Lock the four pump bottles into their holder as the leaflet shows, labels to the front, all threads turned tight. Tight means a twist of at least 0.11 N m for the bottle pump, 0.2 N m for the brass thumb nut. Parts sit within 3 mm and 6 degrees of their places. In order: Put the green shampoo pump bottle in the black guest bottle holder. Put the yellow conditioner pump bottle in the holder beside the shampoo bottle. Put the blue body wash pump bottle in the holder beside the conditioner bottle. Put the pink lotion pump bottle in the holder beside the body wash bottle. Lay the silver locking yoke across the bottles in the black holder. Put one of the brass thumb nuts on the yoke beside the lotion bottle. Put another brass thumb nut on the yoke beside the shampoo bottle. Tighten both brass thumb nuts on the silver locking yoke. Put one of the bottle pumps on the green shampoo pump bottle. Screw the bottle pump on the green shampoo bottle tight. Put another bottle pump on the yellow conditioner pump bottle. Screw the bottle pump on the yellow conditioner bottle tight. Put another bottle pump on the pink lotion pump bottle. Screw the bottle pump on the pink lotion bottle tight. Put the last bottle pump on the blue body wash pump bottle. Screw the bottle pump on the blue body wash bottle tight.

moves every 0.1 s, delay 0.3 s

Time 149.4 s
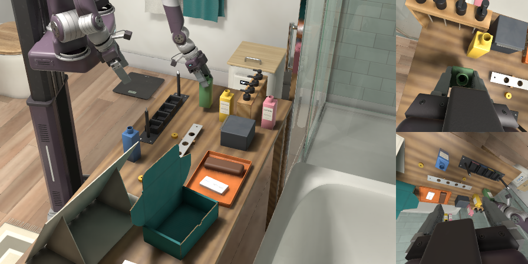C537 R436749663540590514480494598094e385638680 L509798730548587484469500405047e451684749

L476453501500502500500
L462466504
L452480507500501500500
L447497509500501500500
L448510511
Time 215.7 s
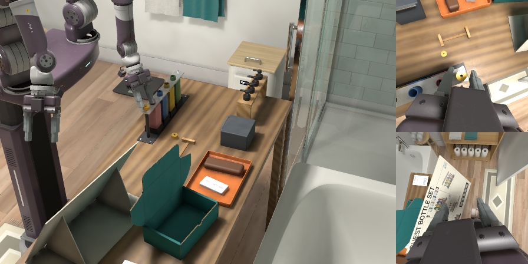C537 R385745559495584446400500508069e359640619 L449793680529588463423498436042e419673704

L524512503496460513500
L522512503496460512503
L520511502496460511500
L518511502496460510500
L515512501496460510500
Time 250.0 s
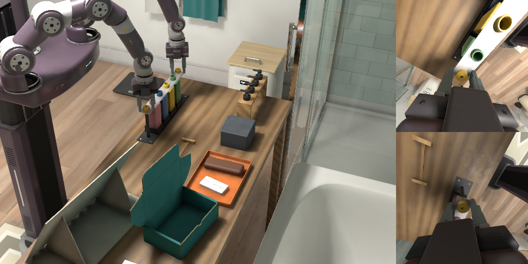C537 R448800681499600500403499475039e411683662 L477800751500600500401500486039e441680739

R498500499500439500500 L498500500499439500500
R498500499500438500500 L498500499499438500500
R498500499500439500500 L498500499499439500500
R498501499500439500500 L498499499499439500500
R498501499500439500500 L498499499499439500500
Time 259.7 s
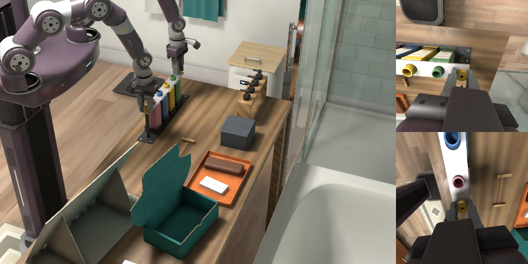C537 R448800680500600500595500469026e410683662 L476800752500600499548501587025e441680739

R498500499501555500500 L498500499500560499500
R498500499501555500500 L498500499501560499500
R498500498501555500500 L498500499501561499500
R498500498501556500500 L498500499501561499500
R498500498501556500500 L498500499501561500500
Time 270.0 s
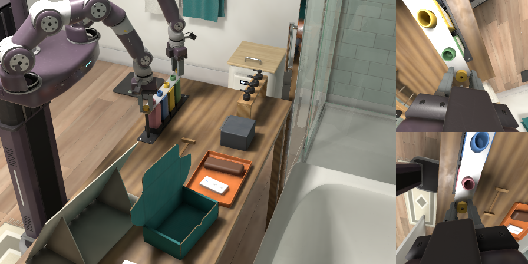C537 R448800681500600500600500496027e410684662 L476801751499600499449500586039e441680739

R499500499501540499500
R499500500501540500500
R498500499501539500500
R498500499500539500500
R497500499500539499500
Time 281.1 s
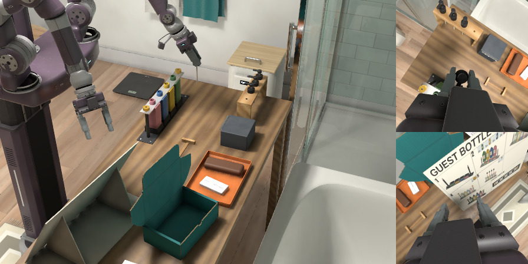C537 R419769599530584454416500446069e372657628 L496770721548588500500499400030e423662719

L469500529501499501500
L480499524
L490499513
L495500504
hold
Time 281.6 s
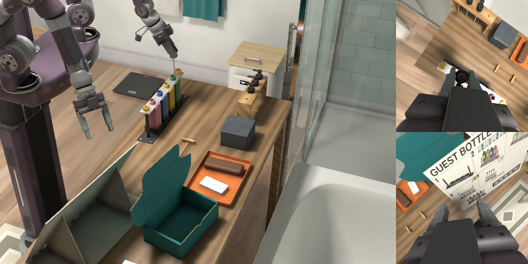C537 R420769599530584454416500446069e373657628 L474769735547588500501499400030e415653727

hold
hold
hold
hold
L498501498
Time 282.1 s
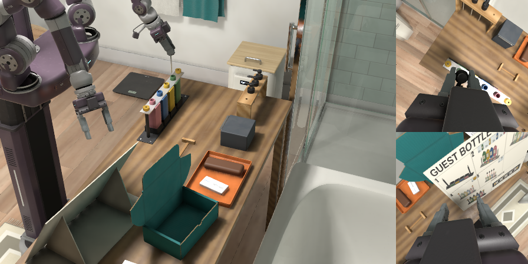C537 R419769599530584454416500446069e372657628 L472769739547588501502500400030e414653729

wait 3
L500509499500501500500
L502517500500502500500
L501523500
L499526499
L498534498
L498539498
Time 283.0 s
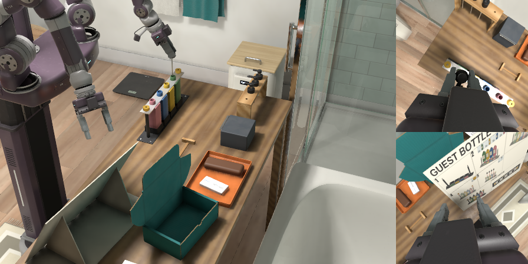C537 R419769599530584454416500446069e372657628 L473773739546589500500500400030e418655730

L497535499
L497526499
L497514499
hold
hold
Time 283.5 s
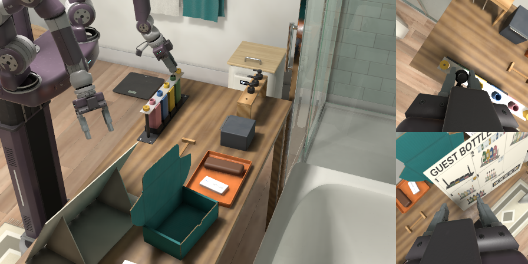C537 R420769599530584454416500446069e372657628 L473791739546589500500500400030e427669733

L498499498
hold
L499505498
L499510498
L498511498
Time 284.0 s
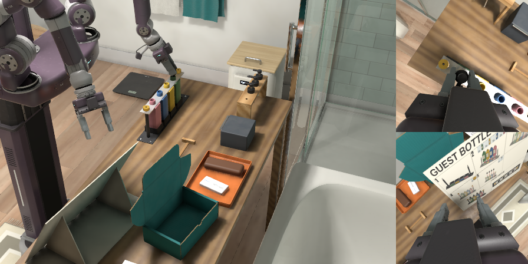C537 R419769599530584454416500446069e372657628 L473793739547589500500500400030e429672734

L497510498
hold
hold
L498501499
hold
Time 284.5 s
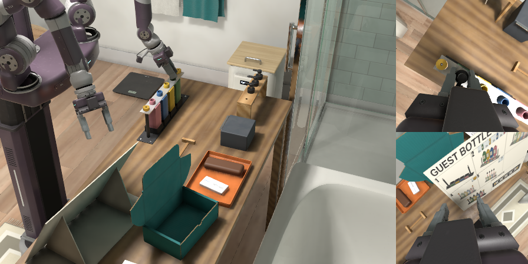C537 R420769599530584454416500446069e372657628 L473797739547588500500500400030e431676734

L498501499500500500516
hold
hold
hold
L498499498
hold
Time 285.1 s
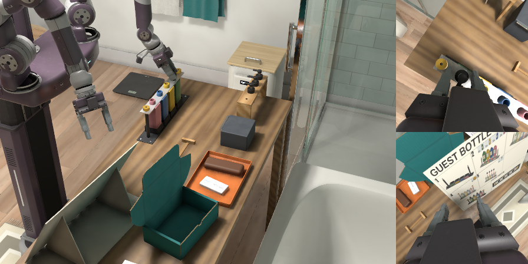C537 R420769599530584454416500446069e372657628 L473798739546589500500500400046e432677734

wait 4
L498500499
hold
hold
hold
L498500499500500501504
L498499498500499504500
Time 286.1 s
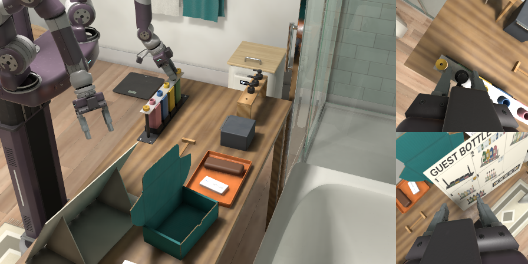C537 R419769599530584454416500446069e372657628 L473797739547589500500500400046e432677734

L498498498501499508500
L497498499503499512500
L497498500504499514500
L497499499503499515500
L497499497500500516500
L494502494498500516500
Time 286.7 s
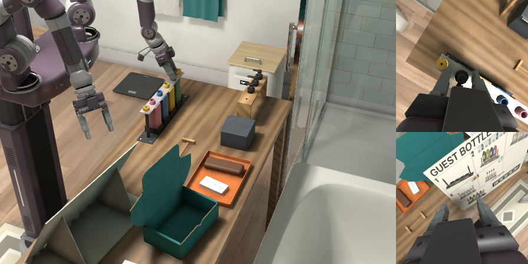C537 R419769599530584454416500446069e372657628 L473797739537593502501502400050e432675732

L496503498498500516500
L497503498497501514500
L497501498497500511520
L497500498498492506500
L497500499499480502500
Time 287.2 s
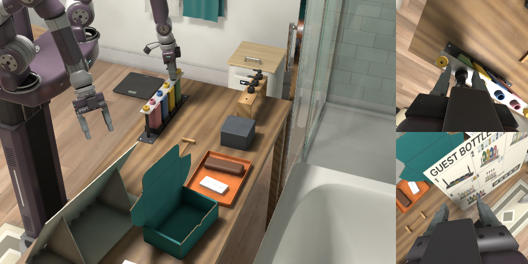C537 R420769599530584454416500446069e372657628 L472797739510600502501502400050e443671732

L498500500500464500500
L498501500500450500500
L498501500500443500500
L498500499500441500500
L498500499500441500500
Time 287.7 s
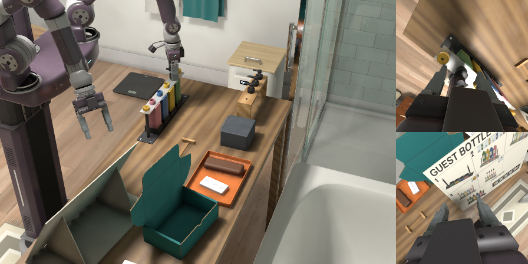C537 R419769599530584454416500446069e372657628 L472797739499600499528499404070e445672733

L498500499500440500500
L498500499500440500500
L498500499500441500500
L498500499500441500500
L498500499500440500500
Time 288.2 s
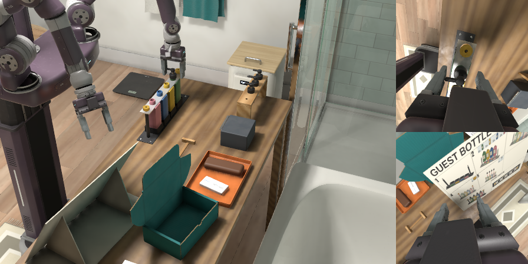C537 R419769599530584454416500446069e372657628 L472797739499600499597501477070e445672733

L498500499500440500500
L498500499500443500480
L498504500500462500500
L498508500
L498507499
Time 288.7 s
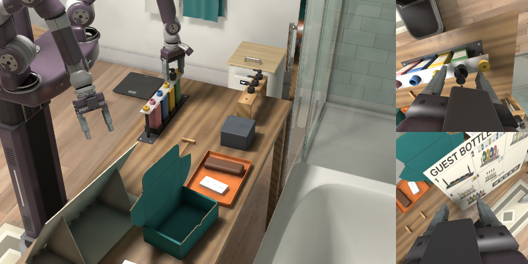C537 R419769599530584454416500446069e372657628 L472797739499600499566501575070e445672733

L499503499500500499500
hold
hold
hold
hold
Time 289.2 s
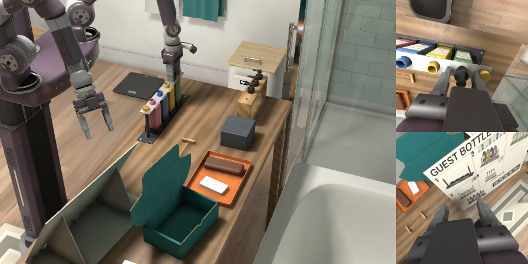C537 R420769599530584454416500446069e372657628 L472799739499600499538501593050e446674733

L498500499
L498500499500500500494
L497500499501500500500
L496500499501500500467
L496500499
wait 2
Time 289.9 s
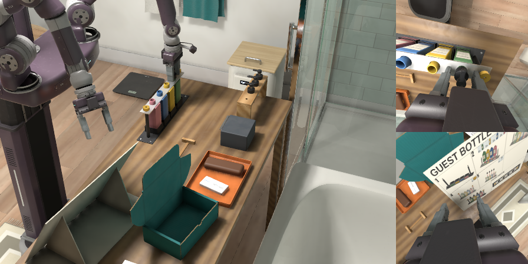C537 R420769599530584454416500446069e372657628 L472799739499600500538500593050e446674733

hold
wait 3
L497501500500501499500
L497501500500506499500
L498501499501514500500
L498501499501532500500
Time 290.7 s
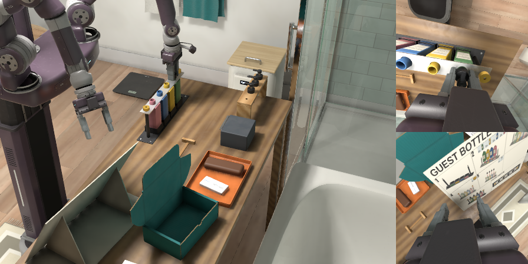C537 R419769599530584454416500446069e372657628 L472799739500600500538500593031e446674733

L498501499501550500500
L498501500501559500500
L498501500501561500500
L498501500501561500500
L498501500501561500500
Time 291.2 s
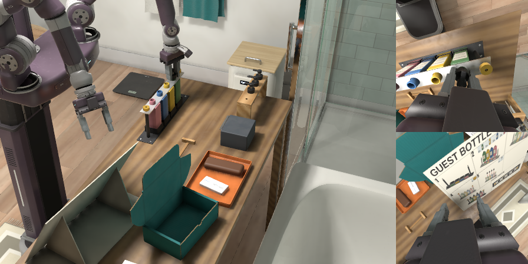C537 R420769599530584454416500446069e372657628 L471799739500600500580500560031e446674733

L499501500501561500500
L499501500501562500500
L499501500501561499500
L499501499500561499500
L499501499501561500500
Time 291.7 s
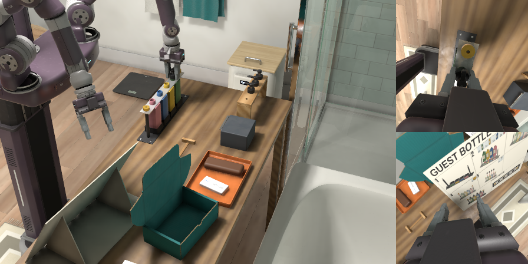C537 R419769599530584454416500446069e372657628 L471799739499600500590501456031e446674733

L499501499501561500500
L498501500501561500500
L499501500501562500500
L499501499501562500500
L499501499501561500500
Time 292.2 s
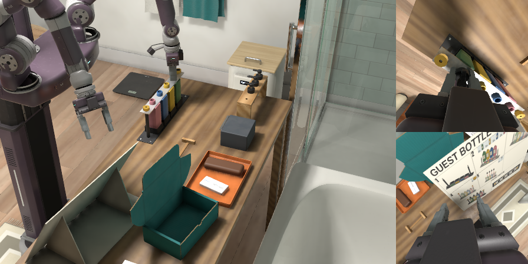C537 R419769599530584454416500446069e372657628 L471800739500600500501500400031e446675733

L499501499501561499500
L498501499501561499500
L499501499501562500500
L499501499501561500500
L498501499500561499500
